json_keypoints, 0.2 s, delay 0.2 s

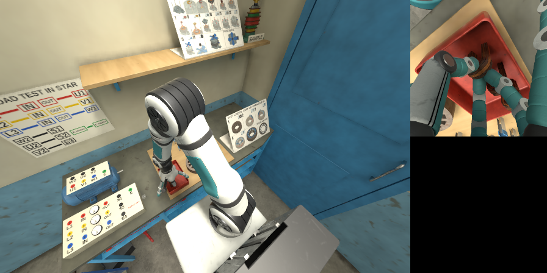R 407 116 90, 0 0 -100, 100 2 0, 12, tips 0 -13 145, 96 -31 143, 8 12 146, -7 12 145, -89 -29 145. Base. Camera 8 144 885, 55 -37 -75, -56 -83 0
{"arm": {"points": [407.0, 116.3, 210.0, 391.1, 115.9, 90.0, 423.1, 116.7, 90.0], "thumb": [0.0, -13.1, 145.3], "index": [95.8, -31.2, 142.5], "middle": [8.1, 12.1, 145.6], "ring": [-7.5, 12.2, 145.4], "little": [-89.4, -29.2, 145.3]}, "base": [0.0, 0.0, 0.000]}

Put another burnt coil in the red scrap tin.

{"arm": {"points": [406.3, 116.7, 203.1, 396.8, 116.8, 83.0, 416.8, 117.2, 83.1], "thumb": [0.0, 8.9, 130.3], "index": [95.7, -31.2, 142.6], "middle": [-0.9, -5.9, 133.6], "ring": [1.5, -4.8, 134.4], "little": [-90.0, -29.1, 144.5]}, "base": [-0.1, -0.1, -0.001]}
